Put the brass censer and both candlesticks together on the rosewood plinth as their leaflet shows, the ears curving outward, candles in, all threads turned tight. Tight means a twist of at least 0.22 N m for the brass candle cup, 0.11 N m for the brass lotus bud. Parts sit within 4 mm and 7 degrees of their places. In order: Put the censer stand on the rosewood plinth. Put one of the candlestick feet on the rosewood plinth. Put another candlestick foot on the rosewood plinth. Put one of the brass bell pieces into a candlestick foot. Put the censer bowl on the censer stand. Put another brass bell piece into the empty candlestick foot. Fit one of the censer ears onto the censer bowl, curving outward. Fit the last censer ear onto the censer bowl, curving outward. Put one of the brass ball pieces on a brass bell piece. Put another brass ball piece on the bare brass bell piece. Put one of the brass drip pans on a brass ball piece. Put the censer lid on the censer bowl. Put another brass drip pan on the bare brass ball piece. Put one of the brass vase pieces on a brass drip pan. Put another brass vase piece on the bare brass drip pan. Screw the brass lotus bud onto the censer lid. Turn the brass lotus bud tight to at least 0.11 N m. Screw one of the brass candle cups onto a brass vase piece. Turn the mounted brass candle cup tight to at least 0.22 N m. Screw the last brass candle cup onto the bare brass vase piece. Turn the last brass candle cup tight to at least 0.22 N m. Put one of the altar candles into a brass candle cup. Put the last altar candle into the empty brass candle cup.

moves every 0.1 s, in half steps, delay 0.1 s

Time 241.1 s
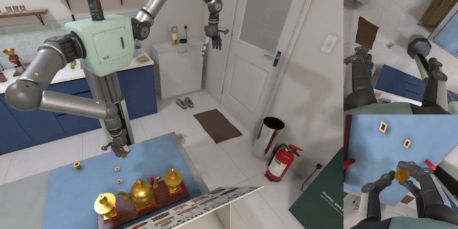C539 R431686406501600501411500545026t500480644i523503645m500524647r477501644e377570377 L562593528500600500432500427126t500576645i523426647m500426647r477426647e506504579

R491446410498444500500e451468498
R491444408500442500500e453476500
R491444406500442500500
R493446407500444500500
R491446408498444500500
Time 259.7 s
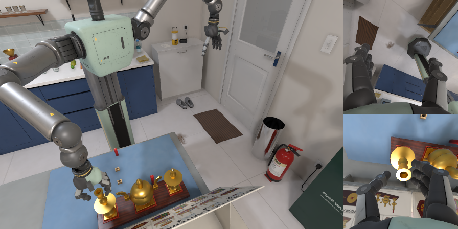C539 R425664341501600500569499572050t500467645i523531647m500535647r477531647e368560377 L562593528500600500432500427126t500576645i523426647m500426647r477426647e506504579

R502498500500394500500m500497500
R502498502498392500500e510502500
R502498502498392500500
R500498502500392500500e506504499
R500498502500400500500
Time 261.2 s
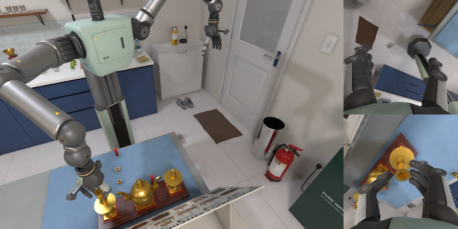C539 R428664342500600500401500514037t500472645i523526647m500527647r477525647e370559377 L562593528500600500432500427126t500576645i523426647m500426647r477426647e507504580

R499498506500390500500t500505500i500495500r500495500
R497498505500394500500t500505500i500495500r500495500
R497498505500406500500t500505500i500495500r500495500
R497500505500422500500t500505500i500495500r500495500
R498498502500456500500t500505500i500495500r500495500
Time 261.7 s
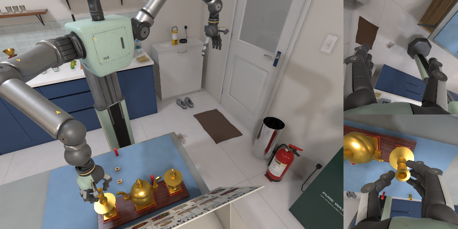C539 R428665343500600500431500428030t500479645i523519647m500527647r477518647e371557377 L562593528500600500432500427126t500576645i523426647m500426647r477426647e506504579

Rt500505500i500495500r500495500
R496498503t500499500i500495500r500495500
R496498503500504500500t500499500i500495500r500495500
Ri500495500r500495500
Ri500495500r500494500
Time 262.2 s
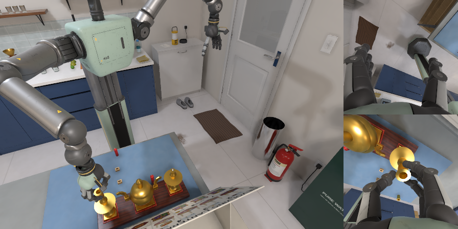C539 R428665343500600500440500420029t500481645i523512647m500528647r477512647e371557377 L562593528500600500432500427126t500576645i523426647m500426647r477426647e506504579

R498498502500502500500i500495500r500494500
R498498502500504500500i500495500
Rt500504499i500499499m500497499r500499499
R498498502500506500500t500507498i500499499m500496499r500498499
R498498500500526500500t500509497i500499498m500495499r500498498
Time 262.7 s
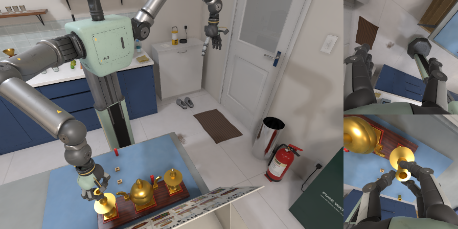C539 R428665343500600500438500422029t500481645i523506646m500527647r477506647e371557377 L562593528500600500432500427126t500576645i523426647m500426647r477426647e506504579

R500498500500550500500i500498499m500495499
R500496500498578498500t500508497i500497499m500493498r500497498
R500496498498596498500r500498499
R498498498500606500500
R498496498500606500500t500508497r500499500
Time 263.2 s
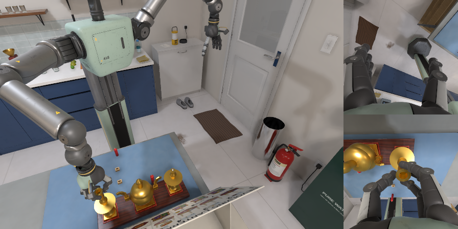C539 R428665342501600500403501475027t500483645i523505645m500527647r477504645e369561377 L562593528500600500432500427126t500576645i523426647m500426647r477426647e506504580

R498496498500606500500e506508499
R496496499500608500500m500492499
R496496499500608500500t500509497
R496498499500606500500
R496498501500606500500m500492498e504510501
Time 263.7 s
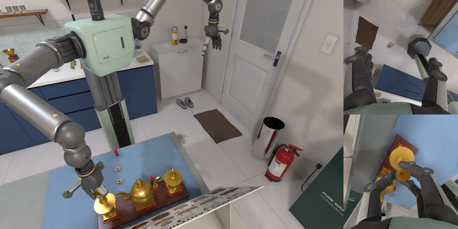C539 R428665341500600500427500568026t500483645i523505645m500527647r477504645e369565377 L562593528500600500432500427126t500576645i523426647m500426647r477426647e506504580

R495496503500608500500
R495496503500606500500
R496498503500606500500t500510497m500491498
R496498503500608500500t500510496
R495496505498608500500e500502500
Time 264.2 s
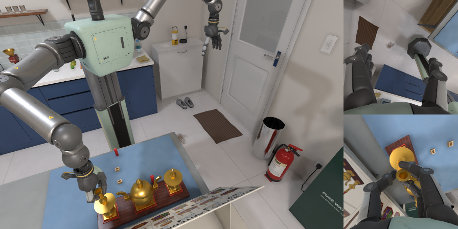C539 R427665341500600501518499598026t500483645i523505645m500527647r477504645e367568377 L562593528500600500432500427126t500576645i523426647m500426647r477426647e506504580

R495498505498606500500e502496500
R497498507500608500500
R497496507500608500500e506498499
R497496507500608500500
R500496508500608498500e502498498
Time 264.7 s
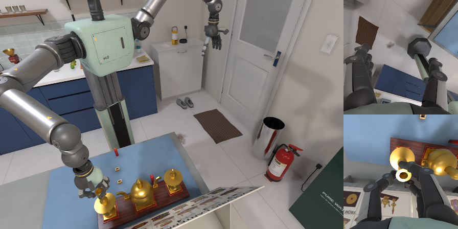C539 R426665342500600500593500537026t500483645i523505645m500527647r477504645e366568377 L562593528500600500432500427126t500576645i523426647m500426647r477426647e506504580

R500498508500606500500e504500501
R500496508500608500500e504496501
R499496506500606500500m500490497e506500499
R501496506500608500500e508498498
R501496506500608500500
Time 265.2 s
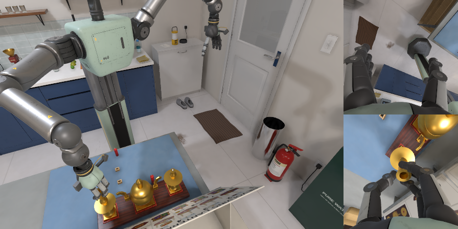C539 R426665343500600501582500442026t500484645i523505645m500527647r477504645e365567377 L562593528500600500432500427126t500576645i523426647m500426647r477426647e506504580

R503496505498606500500e508508498
R503496504500604500500
R503496504500594500500
R500496502500578500500
R502496502500544500500
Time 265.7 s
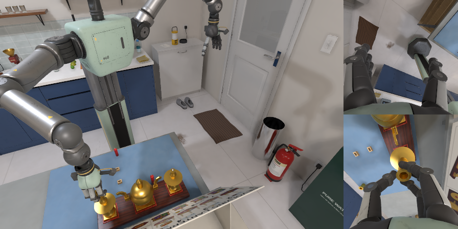C539 R427665343500600500502500400026t500484645i523505645m500527647r477504645e365570377 L562593528500600500432500427126t500576645i523426647m500426647r477426647e506504580

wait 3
Ri500500501m500489497
hold
R500494502r500500501
hold
hold
Ri500499499
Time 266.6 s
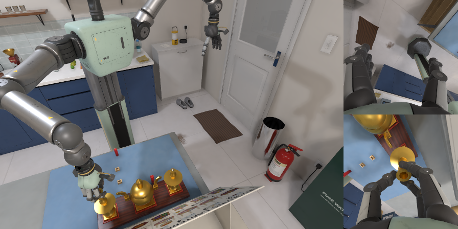C539 R427665343500600501490501401026t500484645i523505646m500527647r477504646e366570377 L562593528500600500432500427126t500576645i523426647m500426647r477426647e506504579

hold
Rt500507497m500492498
Rt500502499m500497499
Rt500499500i500501501m500501500
R499496504500498500500r500501500e506490501
Rt500499500i500502500m500501500r500502500e506490501
R500496502500498500500i500502500r500502500
R500496502500498500500t500497500i500504500m500503500r500504500
Rt500493500i500510500m500506500r500511500
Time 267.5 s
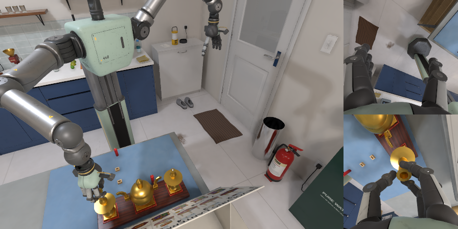C539 R427665343500600501491501400031t500482645i523506646m500530647r477505647e366569377 L562593528500600500432500427126t500576645i523426647m500426647r477426647e506504580

R498498502498494500500t500490500i500516499m500510499r500516499
R498498500498472500500t500488500i500525499m500510500r500524499
R496498501500448500500t500489500i500520500m500509500r500525498
R494498501500424500500t500494500i500511501m500504500r500517500
R492498500500404500500i500502501m500501500r500505501
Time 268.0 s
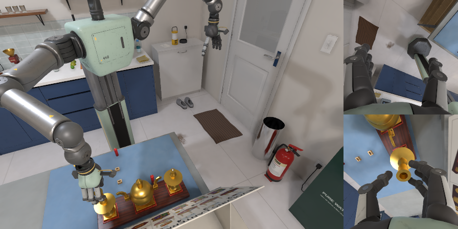C539 R427664343500600500519500402056t500469645i523531646m500542647r477531645e366568377 L562593528500600500432500427126t500576645i523426647m500426647r477426647e506504580

R492498500500394500500m500498500r500498502
R494500499500394500500r500496501e508486498
R495498497500392500500m500497500
R495498497500394500500m500497500
R497498496500394500500m500497500r500499500
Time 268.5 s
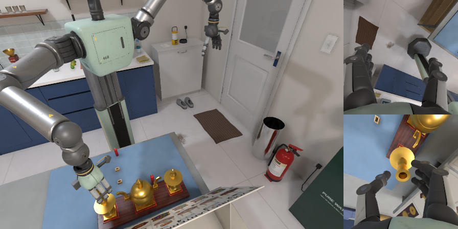C539 R426664342501600500592499461055t500468645i523531647m500540647r477532647e366565377 L562593528500600500432500427126t500576645i523426647m500426647r477426647e506504580

R498498498500392500500m500497500e512484500
R498498498500394500500m500497500
R500498498500392500500m500496500
R499498496500392500500m500496500e518486500
R500498498500392500500m500496500
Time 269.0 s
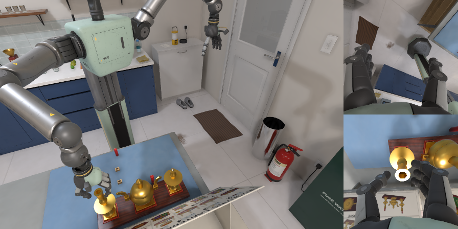C539 R426664341501600500582499557051t500467645i523531647m500536647r477531647e368561377 L562593528500600500432500427126t500576645i523426647m500426647r477426647e506504580

R502498500498392500500m500497500
R502498500498392500500m500497500
R502498500500392500500e512500500
R500498502500392500500e510504500
R500498502500394500500e504508499
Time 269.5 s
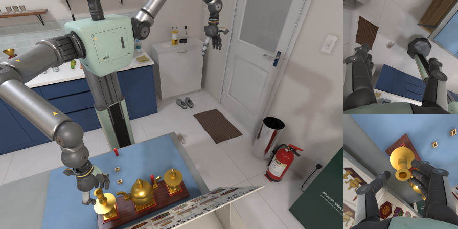C539 R427664341501600500496500600047t500467645i523531647m500532647r477531647e370559377 L562593528500600500432500427126t500576645i523426647m500426647r477426647e506504580

R502498502500400500500
R500498502500436500500
R500496502
hold
hold
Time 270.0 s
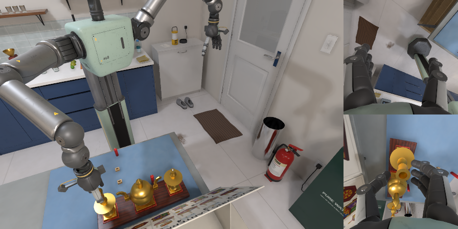C539 R427664341501600500442500582047t500467645i523531647m500532647r477531647e370559377 L562593528500600500432500427126t500576645i523426647m500426647r477426647e506504579

hold
hold
R498500502
R496500503
hold
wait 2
